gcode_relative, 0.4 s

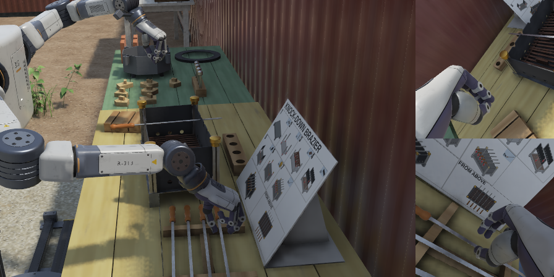R 649 -458 71, -1 1 -100, 100 -3 -1, 21, tips 15 28 125, 24 65 125, 6 65 125, -9 40 66, -21 39 59. L 520 301 293, 0 0 -100, -91 42 0, 0, tips 14 -43 121, 23 -49 125, 5 -50 125, -10 -42 60, -21 -40 55. Base. Camera 501 -1454 732, 11 91 -39, 99 -12 -2

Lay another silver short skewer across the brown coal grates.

T1 G91 G1 X0.1 Y-2.3 Z-15.0
